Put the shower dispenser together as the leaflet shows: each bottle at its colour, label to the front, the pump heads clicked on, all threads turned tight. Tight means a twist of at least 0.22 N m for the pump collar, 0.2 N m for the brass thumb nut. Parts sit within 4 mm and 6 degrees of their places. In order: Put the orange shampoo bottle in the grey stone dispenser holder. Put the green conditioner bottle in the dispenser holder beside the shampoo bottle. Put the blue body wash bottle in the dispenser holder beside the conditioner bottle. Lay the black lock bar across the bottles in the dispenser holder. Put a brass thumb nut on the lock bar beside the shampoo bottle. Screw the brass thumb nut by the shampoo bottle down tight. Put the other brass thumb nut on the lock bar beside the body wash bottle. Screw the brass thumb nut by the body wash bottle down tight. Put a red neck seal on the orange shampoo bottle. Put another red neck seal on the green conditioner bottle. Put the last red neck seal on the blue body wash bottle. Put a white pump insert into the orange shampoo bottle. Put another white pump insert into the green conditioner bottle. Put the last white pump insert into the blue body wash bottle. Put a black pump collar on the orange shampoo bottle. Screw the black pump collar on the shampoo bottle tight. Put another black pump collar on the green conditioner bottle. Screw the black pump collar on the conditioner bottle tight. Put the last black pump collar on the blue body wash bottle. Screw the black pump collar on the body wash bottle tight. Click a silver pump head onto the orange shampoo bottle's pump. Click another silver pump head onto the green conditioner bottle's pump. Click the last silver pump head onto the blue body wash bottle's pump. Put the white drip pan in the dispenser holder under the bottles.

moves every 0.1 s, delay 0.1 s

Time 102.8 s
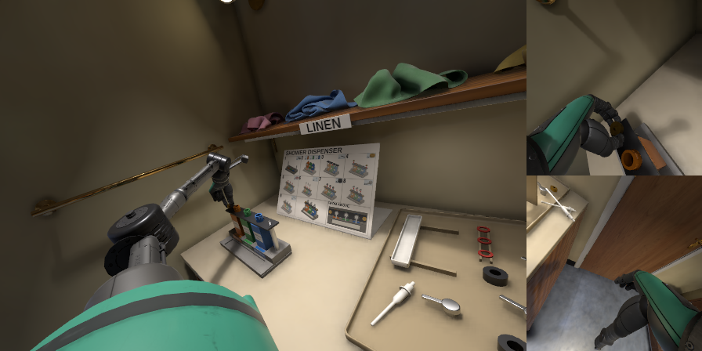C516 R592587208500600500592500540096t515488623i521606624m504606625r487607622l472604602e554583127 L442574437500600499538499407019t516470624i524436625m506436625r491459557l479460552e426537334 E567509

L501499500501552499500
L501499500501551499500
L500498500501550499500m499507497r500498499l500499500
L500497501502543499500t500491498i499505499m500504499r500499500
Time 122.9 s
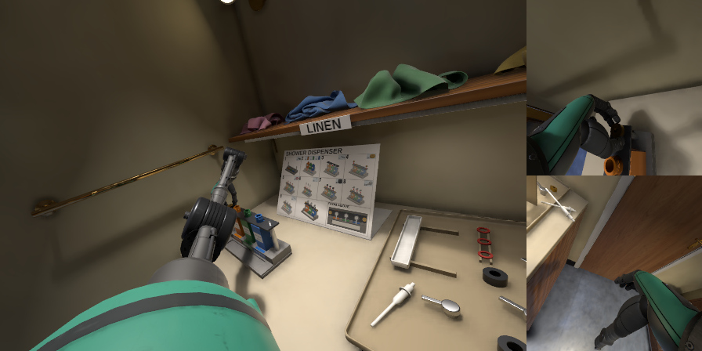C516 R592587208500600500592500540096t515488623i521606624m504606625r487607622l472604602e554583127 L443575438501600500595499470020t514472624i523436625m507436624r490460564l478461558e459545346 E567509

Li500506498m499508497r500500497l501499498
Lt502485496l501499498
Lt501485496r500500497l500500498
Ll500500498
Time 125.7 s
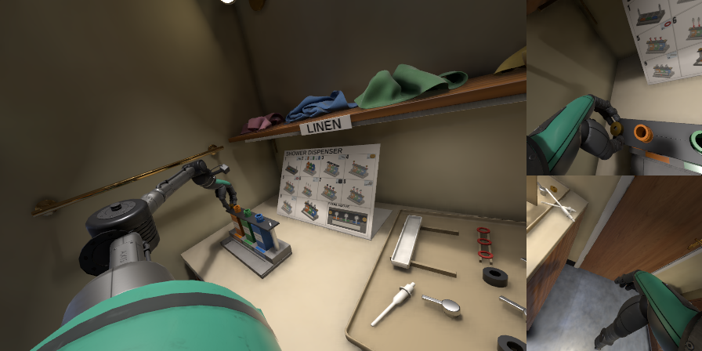C516 R592587208500600500592500540096t515488623i521606624m504606625r487607622l472604602e554583127 L443575437500600499486499401030t515475624i524431625m506430625r490458557l478459552e424530331 E567509

L500500500500449500500r500501506l501501505
L500500500500447500500i500499500m500499500r500500504
L500501501499450500500r500500504l500500503
L501500501499454501500r500500502
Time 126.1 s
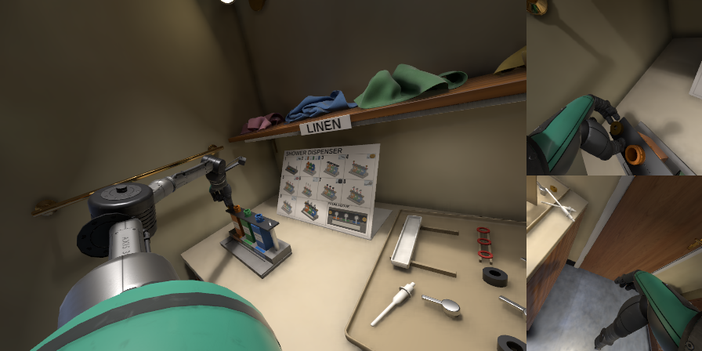C516 R592587208500600500592500540096t515488623i521606624m504606625r487607622l472604602e554583127 L443574438500600500560500420034t515478624i524429625m506429625r490460564l478461558e431525335 E567509

L500500501499462501500t500495500i500505500m500504500r500501503l501500502e529529521
L499501499499474500500l501500502e520532515
L499501499499484499500t500495500i500505500m500504500r500500501
Re500500500 L496501500500488500500t500496500i500505500m500504500e515529509
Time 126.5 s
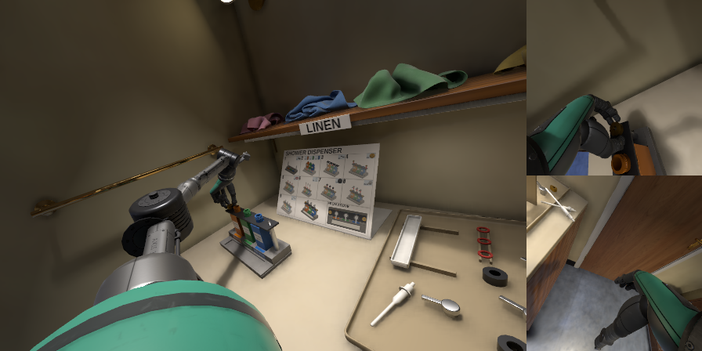C516 R592587208500600500592500540096t515488623i521606624m504606625r487607622l472604602e554583127 L443574438500600500583500444024t515472624i524434625m506433625r490460566l479461560e440536341 E567509

L495502500500488500500t500496500m500504500e521538510
L497503499499488500500t499500500i499500500m500501500
L500503499499488500500t500494498i499501499r500500499l500500499
L501502500499489500500t500487497i499504499m500502499r500500497l500500497
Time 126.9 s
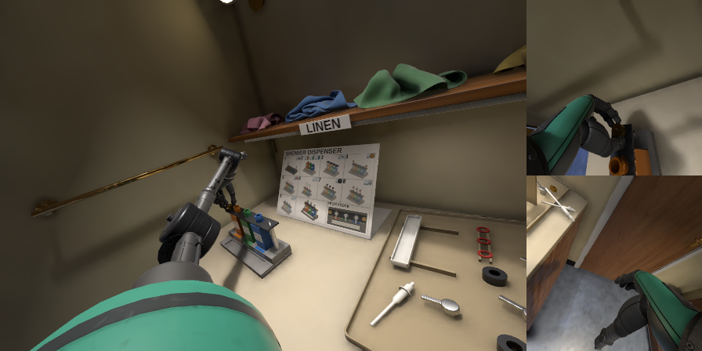C516 R592587208500600500592500540096t515488623i521606624m504606625r487607622l472604602e554583127 L442574438501600500591500459022t515473624i523437625m506435625r490460566l479461559e450547345 E567509

L501501500499489500500t502481495i499508498m500506498
L501500500499489500500r500500497l501500497
L501501500500493501500t503482495i499509497m500505498r500500497l501499498
L500502500500499501500l501499498
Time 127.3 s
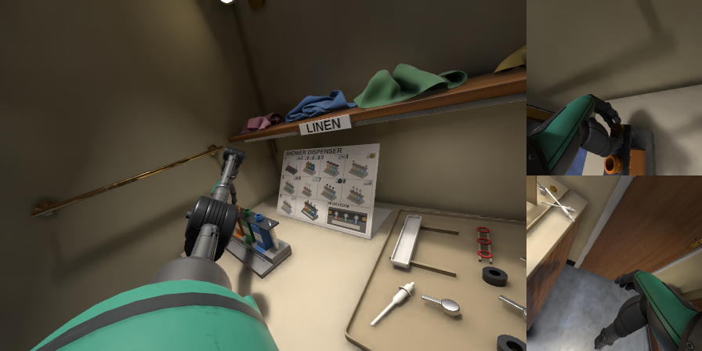C516 R592587208500600500592500540096t515488623i521606624m504606625r487607622l472604602e554583127 L443575438501600500595499470018t513471624i524437625m506437624r490460562l479460556e460544346 E567509

L499502500500502501500t504486496r500500497l500500498
Lt504484496l500500498
Lt504483495r500499497l500500498
L500502500r500499497l500499498
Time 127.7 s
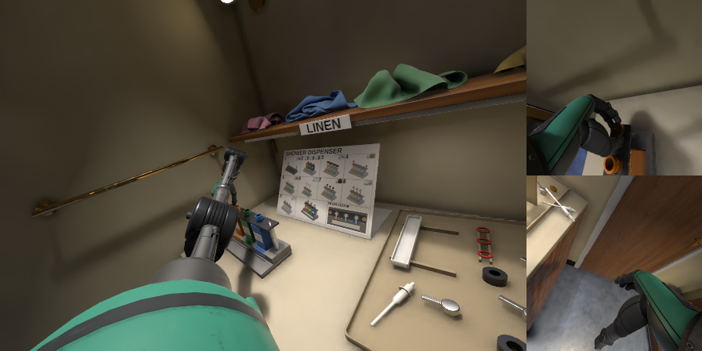C516 R592587208500600500592500540096t515488623i521606624m504606625r487607622l472604602e554583127 L443575438500600500595500468018t514471624i524437625m506438624r490460559l479460553e459546346 E567509

Ll500499498
hold
L499502500500501499500t505484495r500499499l500499499
L499502500500505499500
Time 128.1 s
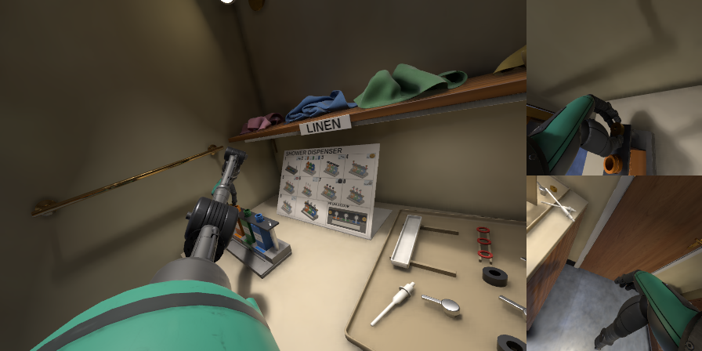C516 R592587208500600500592500540096t515488623i521606624m504606625r487607622l472604602e554583127 L443575438500600500595500468018t514471624i524437625m506438624r490459557l478459551e458546346 E567509

L499502500500509500500
L498503501500512500500t504483495i498510497r499498499
L499502501499513500500
L502500502500513500500t502482495e469478492
